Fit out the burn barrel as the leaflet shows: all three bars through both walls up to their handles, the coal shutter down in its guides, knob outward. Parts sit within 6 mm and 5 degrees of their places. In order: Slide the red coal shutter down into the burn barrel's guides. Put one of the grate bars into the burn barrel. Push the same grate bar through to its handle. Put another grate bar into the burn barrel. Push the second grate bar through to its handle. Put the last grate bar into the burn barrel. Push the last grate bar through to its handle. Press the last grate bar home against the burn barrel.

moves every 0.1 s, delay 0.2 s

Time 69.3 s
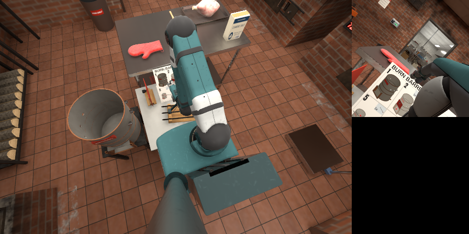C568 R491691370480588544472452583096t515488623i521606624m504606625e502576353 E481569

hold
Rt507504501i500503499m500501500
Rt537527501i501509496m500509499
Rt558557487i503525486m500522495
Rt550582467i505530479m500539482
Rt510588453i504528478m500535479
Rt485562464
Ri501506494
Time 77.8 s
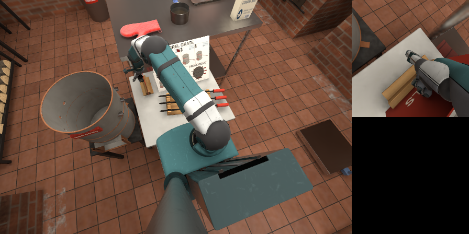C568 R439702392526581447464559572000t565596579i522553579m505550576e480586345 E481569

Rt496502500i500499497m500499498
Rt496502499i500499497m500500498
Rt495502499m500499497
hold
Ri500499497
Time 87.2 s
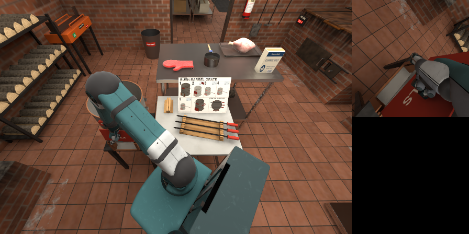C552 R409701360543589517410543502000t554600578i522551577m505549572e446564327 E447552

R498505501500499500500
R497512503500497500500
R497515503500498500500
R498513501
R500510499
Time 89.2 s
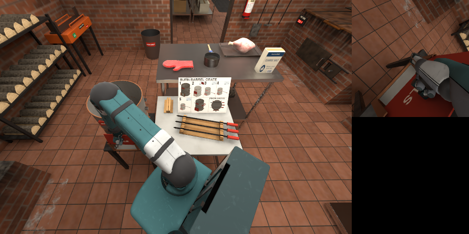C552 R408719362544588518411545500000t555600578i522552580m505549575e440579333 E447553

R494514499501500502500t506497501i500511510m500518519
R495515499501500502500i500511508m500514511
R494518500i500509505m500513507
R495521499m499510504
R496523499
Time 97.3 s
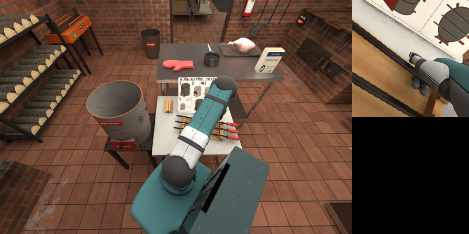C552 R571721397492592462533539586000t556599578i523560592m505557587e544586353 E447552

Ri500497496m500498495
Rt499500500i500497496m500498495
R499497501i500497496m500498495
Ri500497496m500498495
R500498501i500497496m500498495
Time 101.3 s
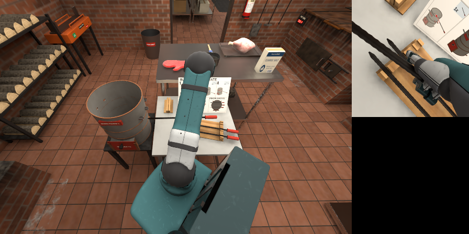C552 R524697385494580440508560579000t564596579i523546556m505545554e517561349 E447553

hold
hold
hold
hold
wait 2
R494494500
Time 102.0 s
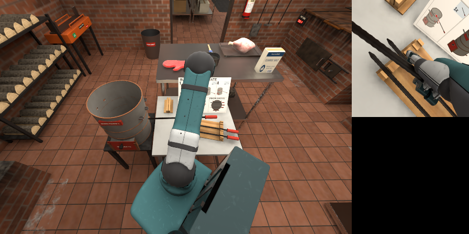C552 R524697385494580440508560579000t564596579i523546556m505545554e517561349 E447553

R487489500501499500500
R482489500
R481493500
R481497500
R483499500
R489499500
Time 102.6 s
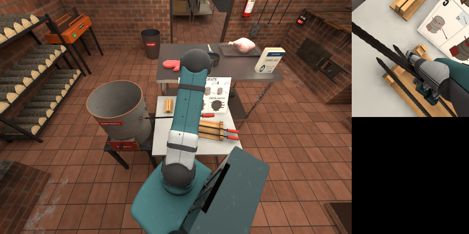C552 R516693385494580441508560580000t564596579i523546556m505545554e512558348 E447553

hold
hold
hold
R484499500
R467500500
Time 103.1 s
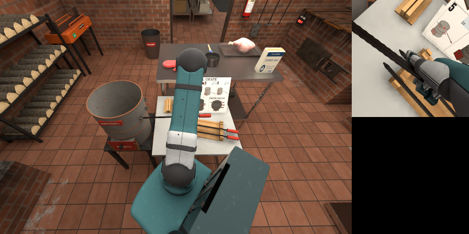C552 R513693385494580440508560580000t564596579i523546556m505545554e510558348 E447552

R452501499
R446501499
R443501499
R442501499
R442501500
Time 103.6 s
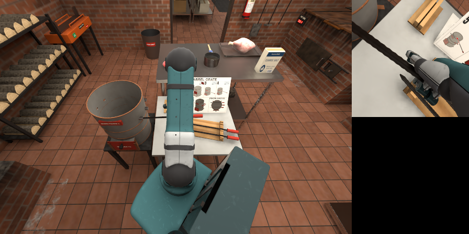C552 R492694384494580440507560580000t564596579i523546556m505545554e496558349 E447552

R442501500
R446501499
R451501499
R462500500
R472500500
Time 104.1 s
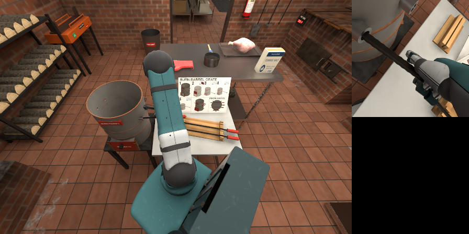C552 R463695384494580440507560580000t564596579i523546556m505545554e480561348 E447552

R485499500
hold
hold
hold
hold
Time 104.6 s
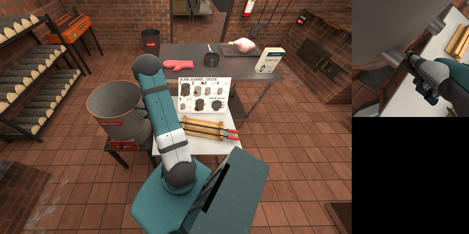C552 R453696384494580440507560580000t564596579i523546556m505545554e476562347 E447553

R500500500500500500500i501501497m500502497
Ri500500504m500500505
Ri500503520m500503525
Ri499512531m500513538
Ri500515528m500517534
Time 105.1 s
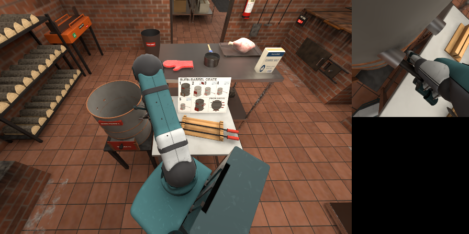C552 R453696384494580440508560579000t564596579i523545562m505544562e476562347 E447552

Rm500515518
Ri500508507
Ri500502501m500502500
R501500500i500509508m500511509
R506500501500504500500
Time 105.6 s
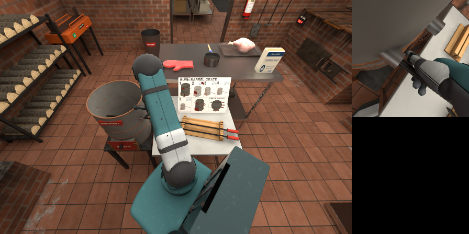C552 R453696384494580440507560580000t564596579i522561591m505561595e476562347 E447552

R514501501500509500500i500508507m500509508
R525502501500513500500m500504503
R534503501500513500500i500501501
R543504500499508500500
R548505500
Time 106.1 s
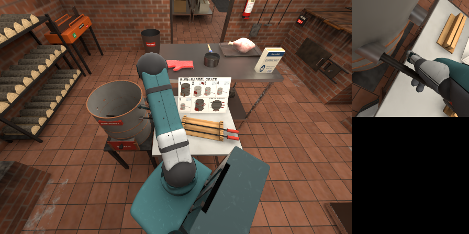C552 R462697384485580442520560578000t564596579i522570599m505572605e481561349 E447553

R551505500
R548505500500500500500
R539504500
R527503500
R514501500
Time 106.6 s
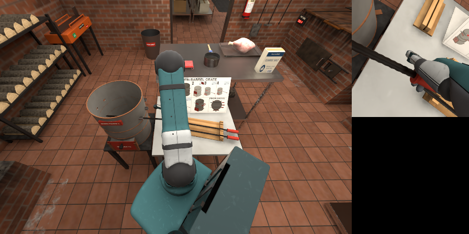C552 R486699384483580442522560577000t564596579i522570599m505573605e495561351 E447553

hold
hold
hold
Ri500490491m500489490
hold
Ri500499500m500490490
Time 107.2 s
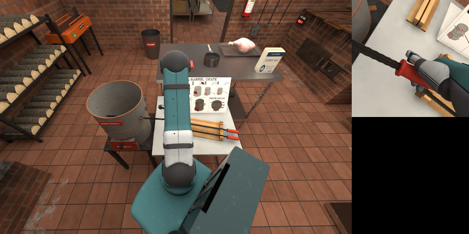C552 R490699384484580442522560577000t564596579i522569599m505572605e497561352 E447553

Ri500498498m500498498
Ri500498497m500498497
Rt498501500i500496496m500497497
Ri500496496m500496496
Rt500500501i500496495m500496495
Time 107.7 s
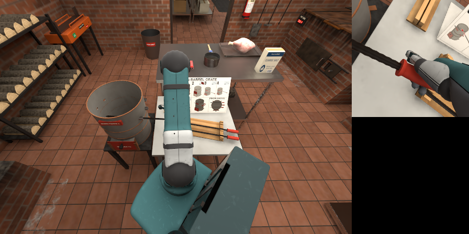C552 R490699384484580442522561577000t564596579i522560592m505560593e497561352 E447553

Ri500496495m500496495
Rt501499500i500497495m500497495
Ri500497496m500497495
Ri500497496m500498495
Ri500497496m500498495
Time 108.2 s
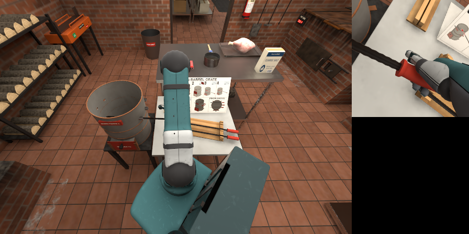C552 R490699384484580442522561577000t564596579i523555588m505555585e497561352 E447553

Ri500497496m500498495
Ri500497495m500498495
Rm500498495
Ri500498495
Ri500498495m500499495
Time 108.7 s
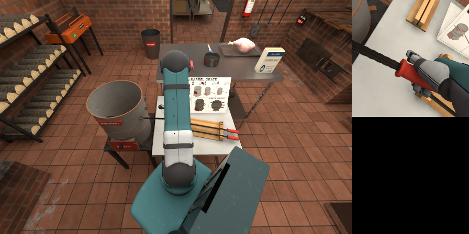C552 R490699384483580442522561576000t564596579i522550585m505551580e497561352 E447553

Ri500498495m500499495
Ri500498495
R491499499i500498495m500499496
R477496498501500500500m500499496
R467495498i500498496
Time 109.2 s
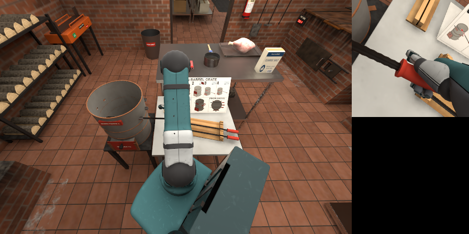C552 R488699384483580442522561576000t565596578i522546582m505549577e496561352 E447553

R466495498m500499496
R476497499
R489498499i500499497
Rm500500497
R500500500
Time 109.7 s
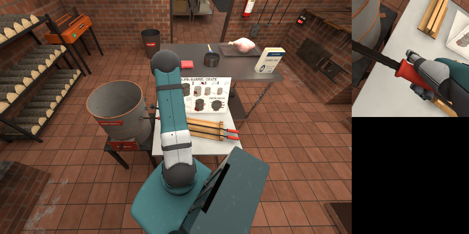C552 R476697384483580443522560577000t565596578i522544580m505546574e489560350 E447552

Ri500499498m500500498
R496501500500499500500m500500498
R489500500
R482500500
R477500500i500500498m500500498
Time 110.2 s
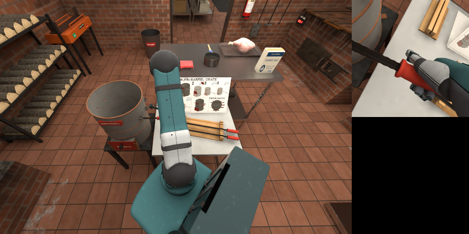C552 R474697384483580443522560577000t565596578i522542579m505545573e488560350 E447552

R474501499
R470500499
R469499499
R468499499
R472499499
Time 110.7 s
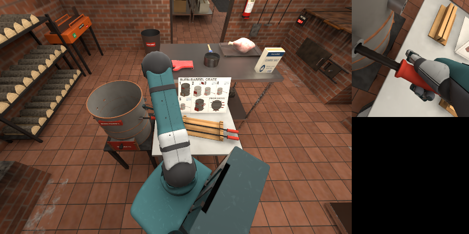C552 R462697384483580443522560577000t565596579i521542579m505544573e480561348 E447552

R478499500500499500500
R486499500
hold
R499499500
hold
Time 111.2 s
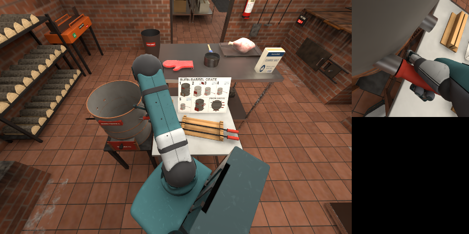C552 R451697384484580442522560577000t565596579i521542579m505544573e475562347 E447553

hold
R500500500500500500500
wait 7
R500500500500500500500
Ri500504502m500503504
Ri501508504m500508512
Ri501514507m500511514
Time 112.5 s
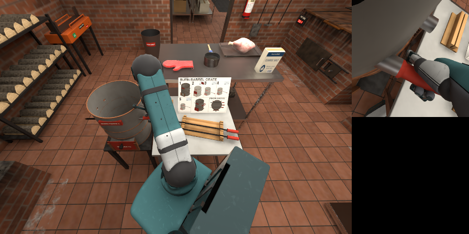C552 R451696384483580443522560577000t565596579i521543580m505545575e475562347 E447553

Ri501513505m500509511
Rt499500501i500510502m500508508
R500500499t499500502i501517511m499515516
R499496499i501517512
R499494499500499500500i501513510m500511510
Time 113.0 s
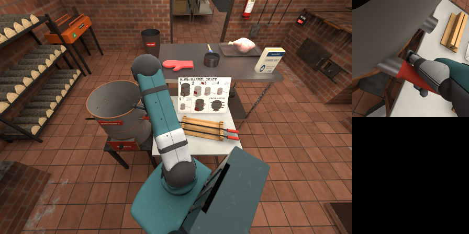C552 R451696384483580443522560577000t565596579i522560589m505560594e475562347 E447552

R500495500500499500500i500502503
Ri500496500
Rt500500499
R500500500
R503500500i500505503m500506504
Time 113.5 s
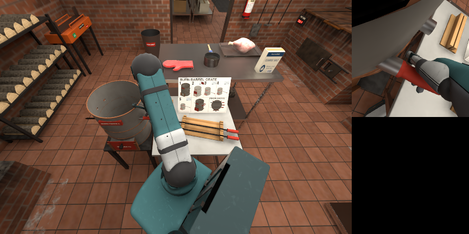C552 R450695384484580442521560577000t564596580i523569599m505570604e475561346 E447552

R517500500
R533500500i500511506m500512506
R547501500i500508504
R554502500501500500500
R557503501502500500500
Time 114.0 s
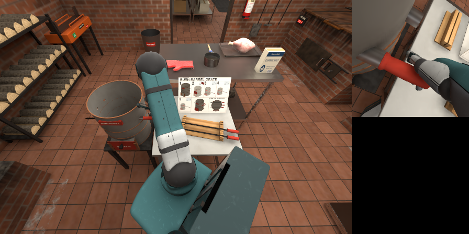C552 R462695384484580442522560577000t564596580i523579605m505582611e482560347 E447552

R557504501503500500500
R557505501505501500500
R557505501506501500500
R557506501506501499500
R558507502506501498500
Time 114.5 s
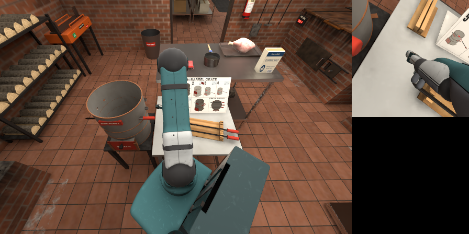C552 R495697385483584449523554581000t564596580i523580605m505584611e499558349 E447552

R558508502506501498500
R558507502506501497500
R558507501506501497500
R558507501505501496500
R558508501505501496500
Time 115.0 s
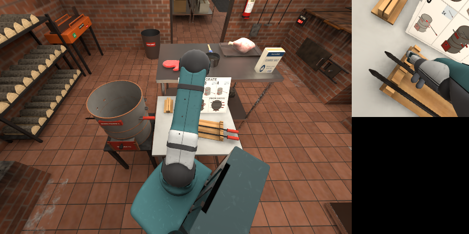C552 R521701386485589458527545585000t564596580i523580605m505584611e516560349 E447552

R558509501505501495500
R558510501505501495500
R557511501504501495500
R556513502504501495500
R552515501503501495500
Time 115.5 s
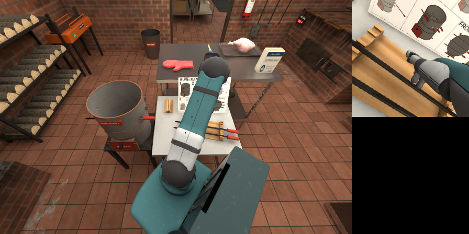C552 R550706388492593465532536588000t564596580i523580605m505584611e532566348 E447553

R542513500503501496500
R530509500502501497500
R516504500501500498500
hold
hold
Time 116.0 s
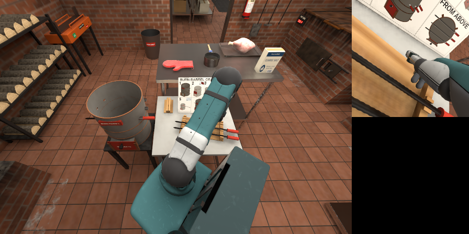C552 R569711389497595468535531588000t564596580i523580605m505584611e542573347 E447553

R500502499
R499510499
R499518498
R499523497
R499522496501501500500
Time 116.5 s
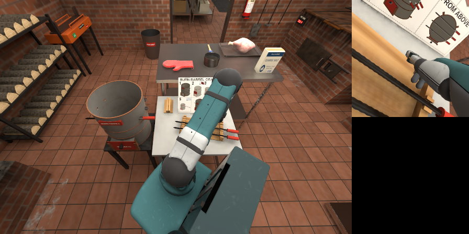C552 R569715388497595468535531588000t564596580i523580605m505584611e543576348 E447553

R498515491
R497507487499500500500
R497500487496500502500
R498497489493500504500
R499497494494500504500
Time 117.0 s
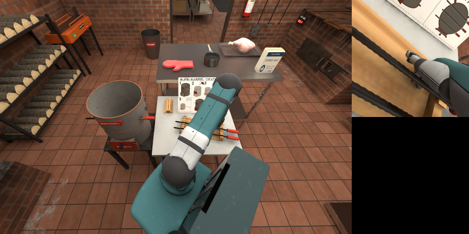C552 R568722383496594467536532588000t564596580i523580605m505584611e545580349 E447553

hold
hold
hold
Ri499487493m500486492
hold
Ri500491495m500487492
